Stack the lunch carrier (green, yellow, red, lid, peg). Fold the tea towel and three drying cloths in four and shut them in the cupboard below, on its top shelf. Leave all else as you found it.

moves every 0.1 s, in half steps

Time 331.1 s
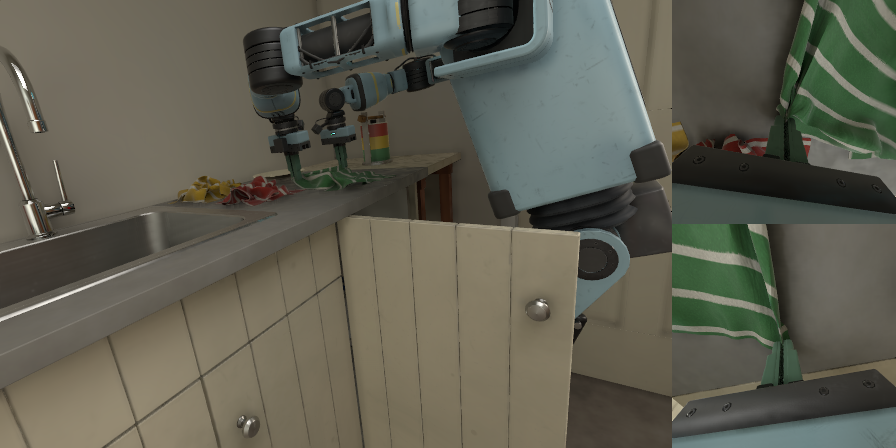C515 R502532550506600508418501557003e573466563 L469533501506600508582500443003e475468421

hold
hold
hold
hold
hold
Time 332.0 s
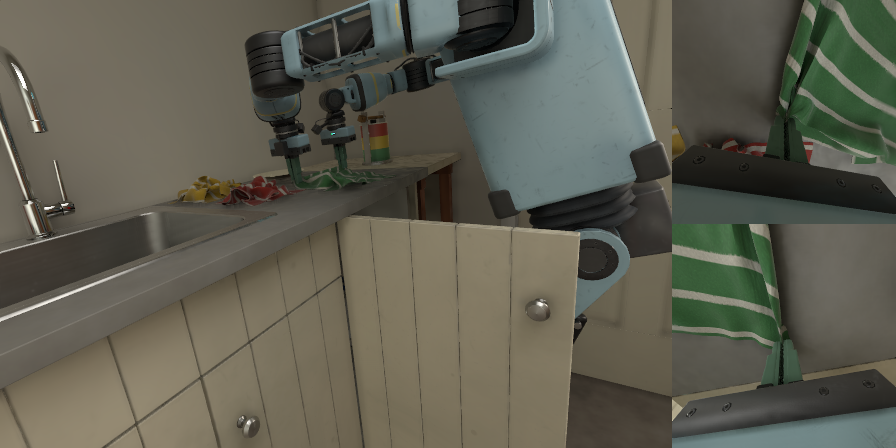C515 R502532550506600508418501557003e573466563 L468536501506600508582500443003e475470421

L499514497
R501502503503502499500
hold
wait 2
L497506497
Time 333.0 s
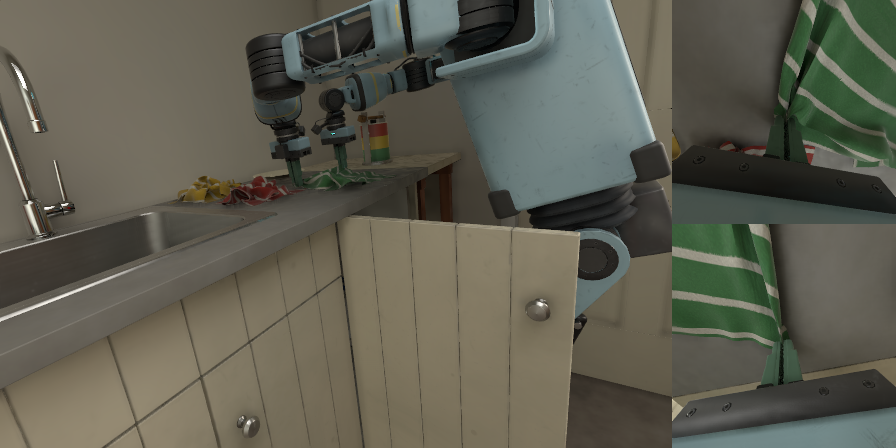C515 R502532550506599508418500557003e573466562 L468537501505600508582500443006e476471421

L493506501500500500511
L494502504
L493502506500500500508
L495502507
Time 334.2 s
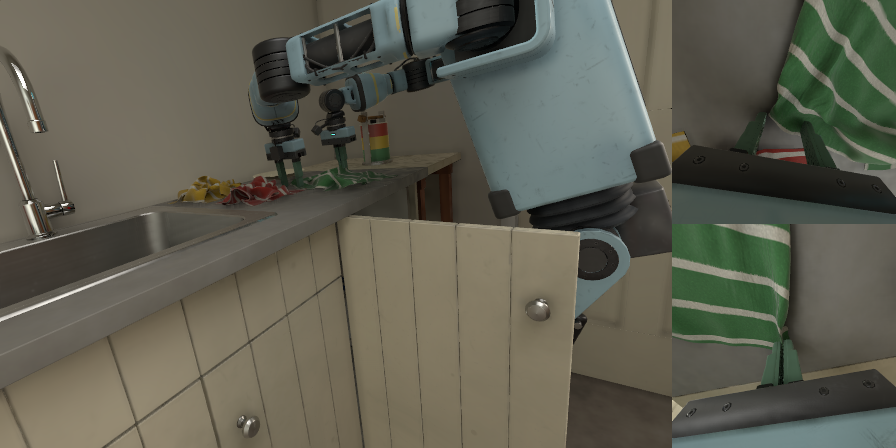C515 R502532551506599509418500558003e573466562 L464538504506600507582500443050e477472425

L494504504
hold
hold
L499506502
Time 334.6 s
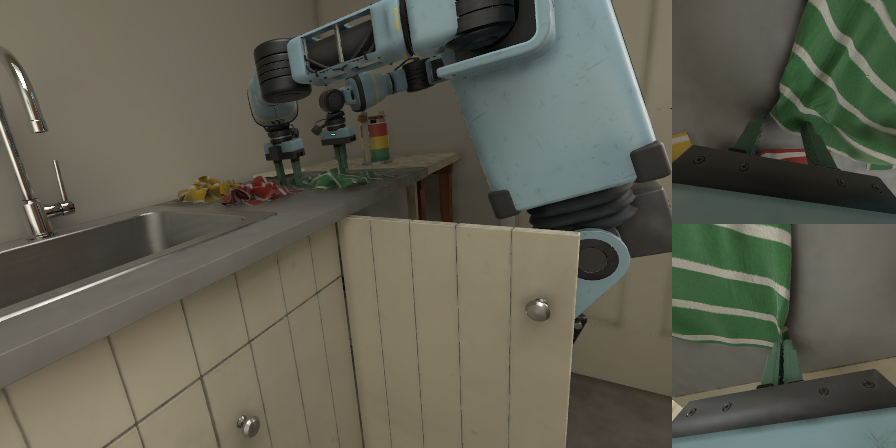C515 R502532551506599509418500558003e573466562 L464538505506600507582499443050e478472426

hold
hold
L500494500
L500488500
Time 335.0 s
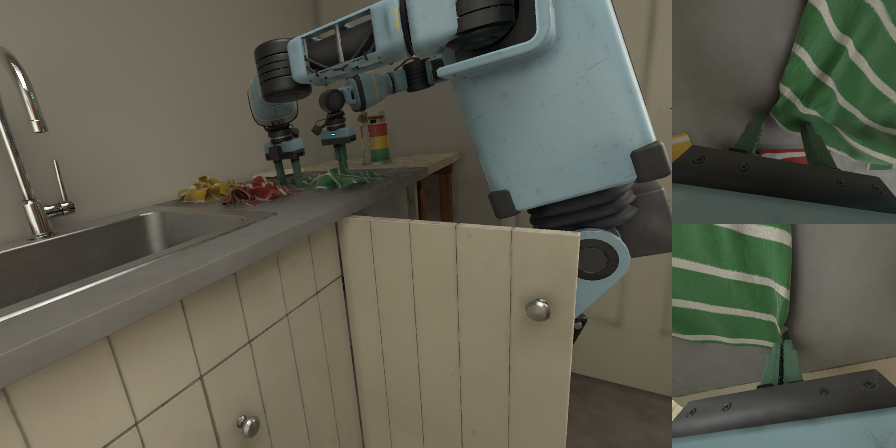C515 R502532550506599509418500558003e573466562 L464538505506600507582499443050e478472426

L500482500
L502480501501504503497
L506484501499514502500
L509494499500524500500
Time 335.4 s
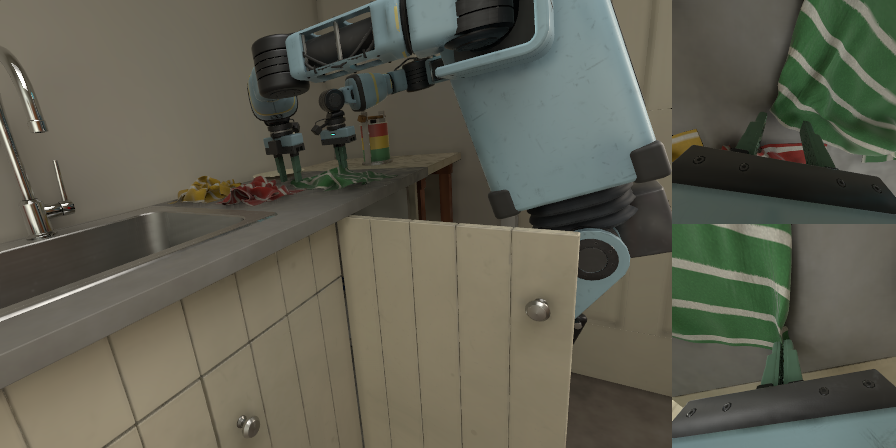C515 R502532551506599509418500558003e573466562 L464534505505600507579500439047e477470426

L512500498500530500500
L514500497500530500497
L513496499499530502500
L512498498499528502500
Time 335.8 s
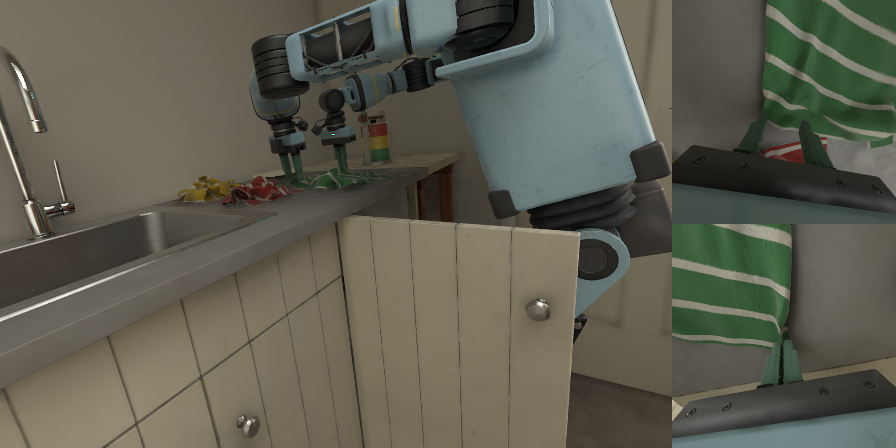C515 R502532551506599509418500558003e573466562 L467534504506600506564500423044e477470426

L508498501500518500500
hold
L500500500
L500500500500500500500
L500502500
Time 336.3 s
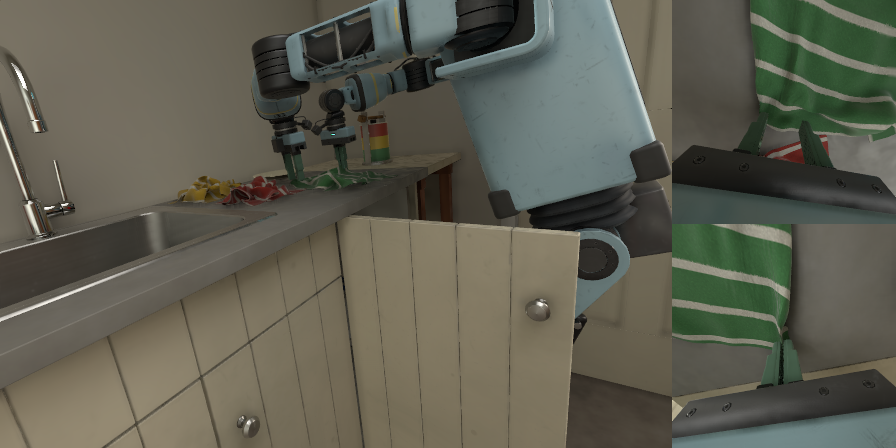C515 R502532551506599509418500558003e573466562 L468533505506600505557501418044e478470426

L502510501500504500500
L503516503500508500500
L502520505500510500500
L502518505500508500500
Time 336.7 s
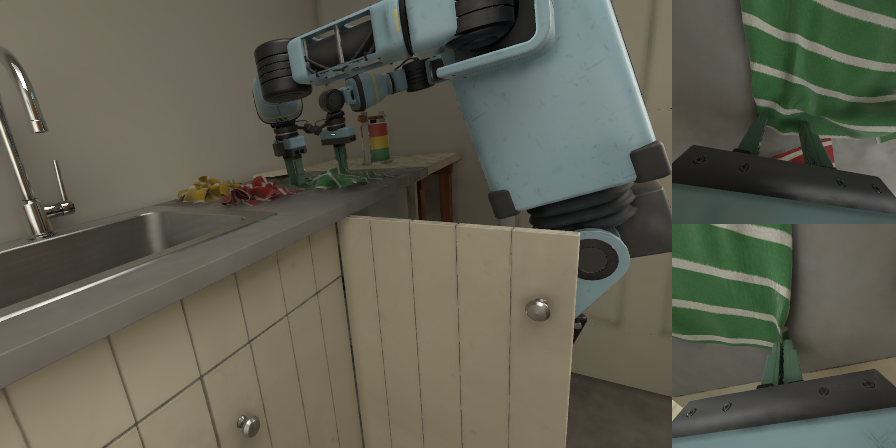C515 R502532551506599509418500558003e573466562 L468537505507600505553500415044e478472427

L502512501
L500504500
hold
hold
L500502500
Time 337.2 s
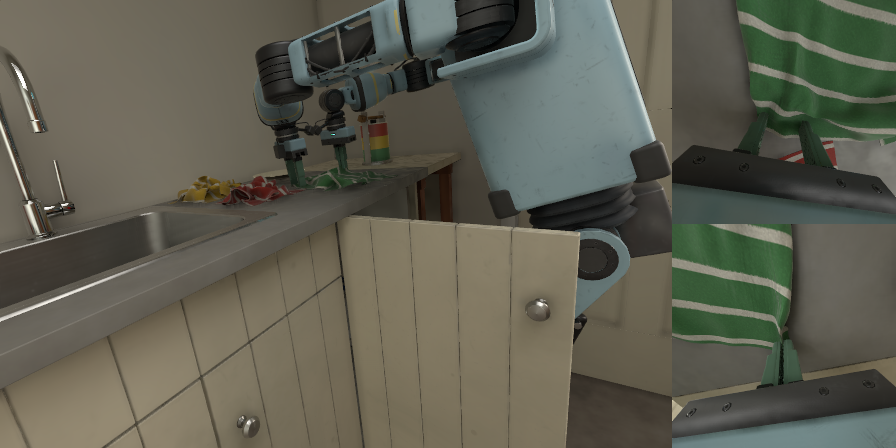C515 R502532551506599509418500558003e573466562 L469538505507600505552501415044e479473427

L500506500
L500508500
L500508500
hold
hold
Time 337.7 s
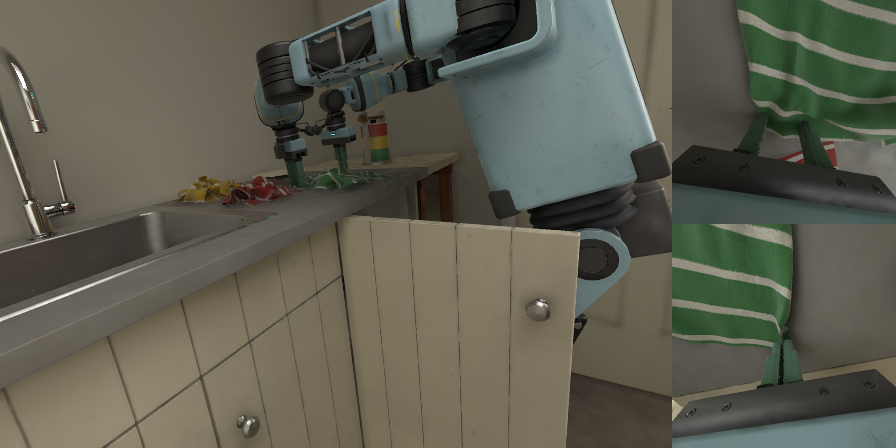C515 R502532550506599509418500558003e573466562 L469538505507600505552501415044e479473427

L500508500500502500491
hold
hold
L501506498498500499503
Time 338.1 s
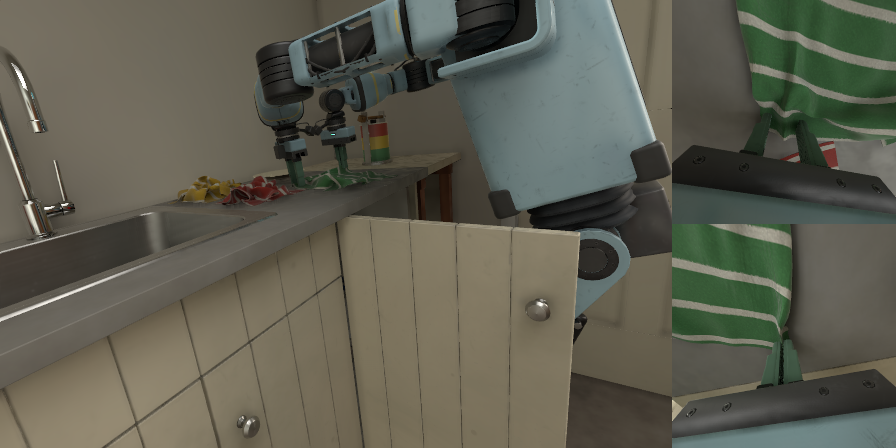C515 R502532550506599509418500558003e573466562 L469538506506600505551501414035e479473427

L501506498498500499496
hold
L500508500
hold
L501506498500500500494
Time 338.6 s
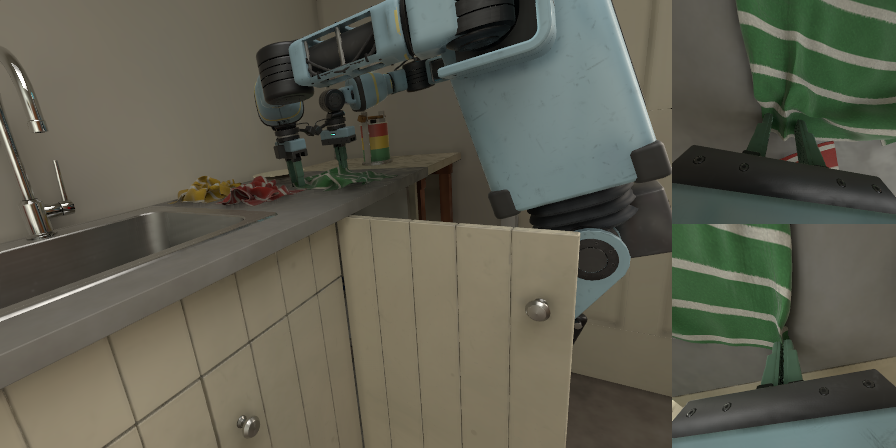C515 R502532550506599509418500558003e573466562 L469538506506600505551501414032e479473428

hold
hold
L500508500
L500508500498498499494
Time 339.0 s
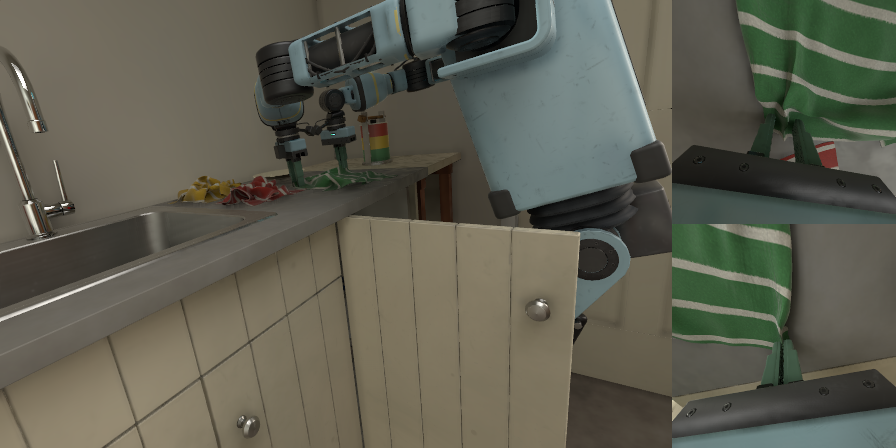C515 R502532550506599509418500558003e573466562 L469538506506600505551501414021e479473427

hold
hold
hold
L501506498501500498494
hold
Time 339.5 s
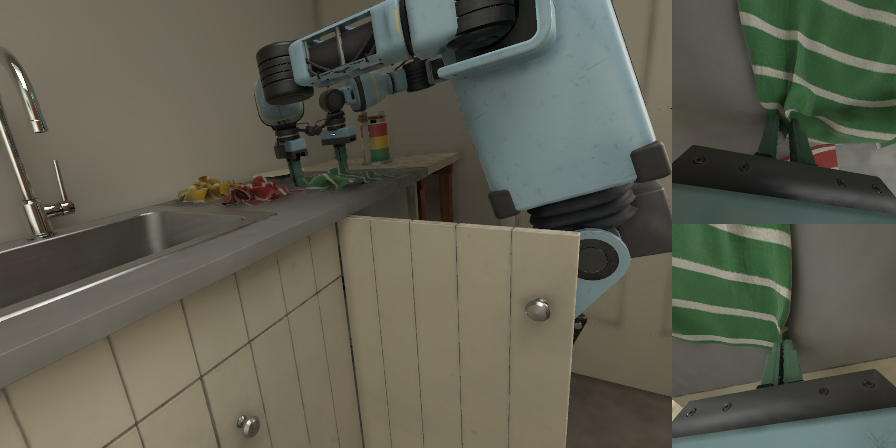C515 R502532551506599509418500558003e573466562 L469538506506600505552501414015e479473427

L501508498498500499500
hold
L501508498498500499495
hold
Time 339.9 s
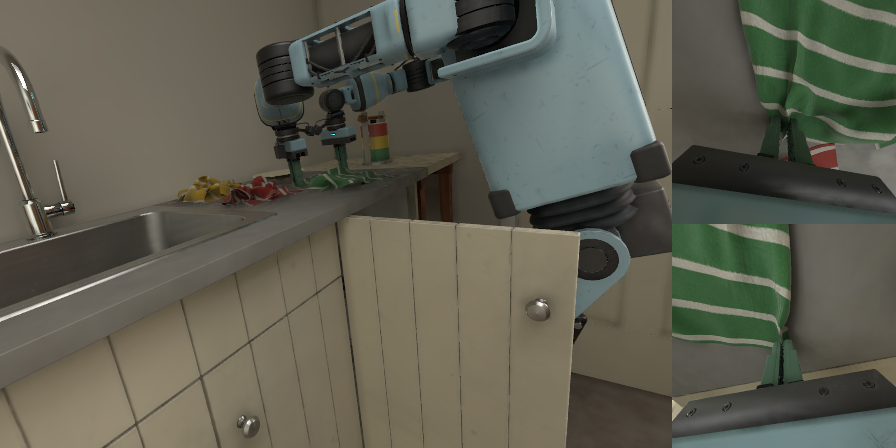C515 R502532551506599509418500558003e573466562 L469538506506600505552501414012e479473428

hold
hold
L501506498498500499494
L501508498498500499494
L501508498
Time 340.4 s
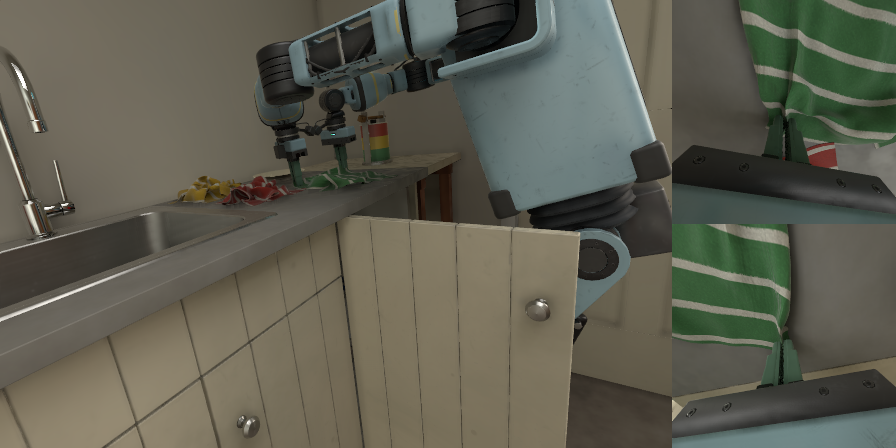C515 R502532550506599509418500558003e573466562 L469538506506600505552501415006e479473428

hold
hold
L500508500500500500490
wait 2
L501506498
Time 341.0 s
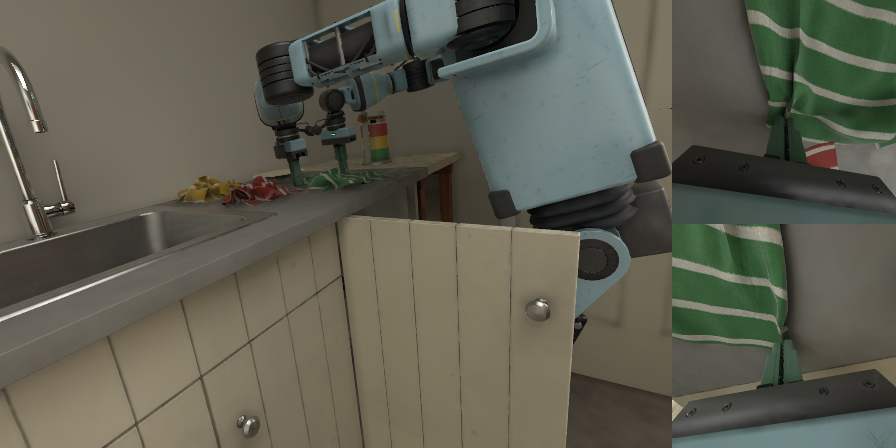C515 R502532551506599509418500558003e573466562 L468538506506600505552501414002e479473427

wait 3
L500504500
L500500500
R500498500 L501492498
R500494500 L503482499
R501488498 L503472499
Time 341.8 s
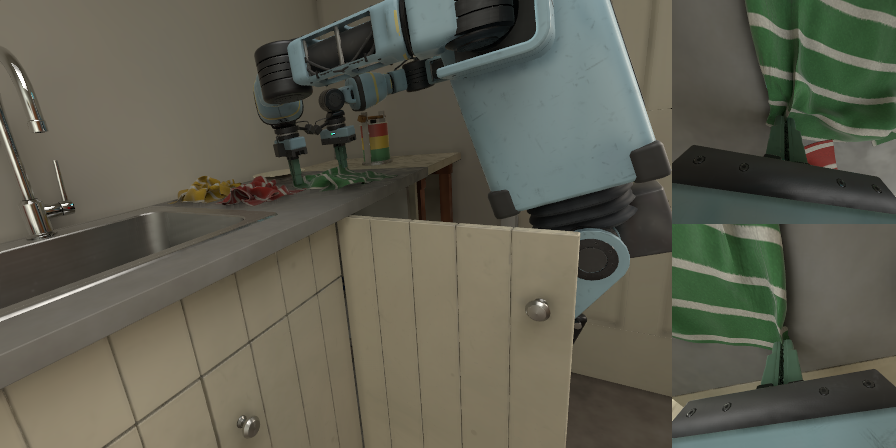C515 R502531551506599509418500558003e573466563 L469536505506600505552501414002e478472427

R502482496 L504466495501496498500
R506468492497498501500 L505456489499490497500
R507452488495498502500 L509446484498484499500
R511440485495500502500 L512438481500480500500
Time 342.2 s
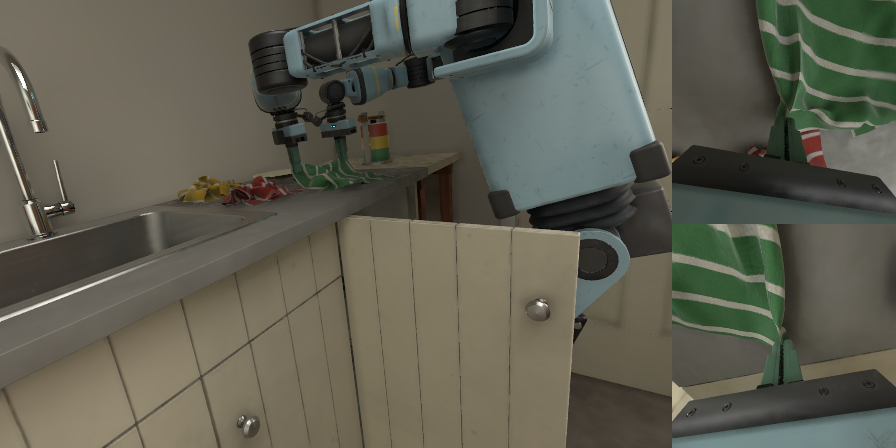C515 R503526549506600508418500557003e575463564 L469528504507600505556500417002e476467424

R512438483495500502500 L514436478501480498500e488462473
R510436481495500502500 L513436475499478497500
R510436482495500502500 L514436478498478499500
R512436483497500503500e513468505 L514436478498478499500
